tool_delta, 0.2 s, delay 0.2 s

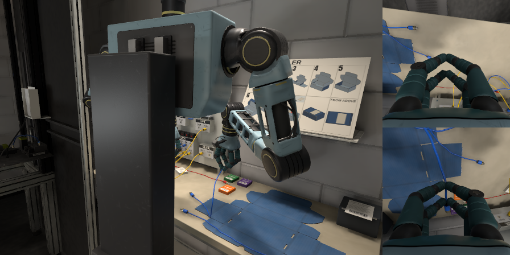R 144 336 874, -4 99 11, -69 -10 72, 0, tips 19 -7 130, 19 5 129, -19 8 130, -19 -7 130. L -86 334 963, 0 100 0, -82 0 58, 0, tips 18 5 131, 19 -5 132, -19 -5 130, -19 5 130. Base. Camera 520, 0 21 98, 100 -2 0

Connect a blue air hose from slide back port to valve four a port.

R502524499498501489500t500511495i500485492m500481490r500518491 L503514496499500511500t500484491i500525484m500522487r500478487 B500500500
